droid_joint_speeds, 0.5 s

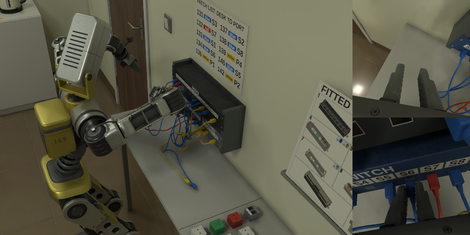R joints 108 4 -118 96 58 -67 -74, 533 25 180, 71 -1 -71, -2 -100 0, 14. L joints 138 80 -116 132 79 -85 -117, 406 330 306, 56 13 -82, 23 -97 0, 23. Torso joints 375. Base. Camera -208 -1341 1245, 37 73 -57, 89 -45 0

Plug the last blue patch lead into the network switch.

[-0.02, 0.00, 0.00, -0.08, 0.01, 0.04, -0.06, 1.00, 0.00, 0.00, 0.00, -0.01, 0.00, 0.01, 0.00, 0.79, 0.000, 0.000, 0.000, 0.000]
